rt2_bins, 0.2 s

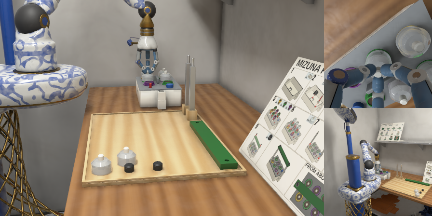R 476 218 126, 0 -1 -100, 93 38 -1, 9, tips 0 -12 146, 11 7 145, -11 7 145. Base. Camera 315 -1283 394, 14 95 -28, 99 -15 0

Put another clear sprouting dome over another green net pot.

0 128 128 126 128 128 128 255 128 128 128 128 128 128 128 128 128 128 128 128
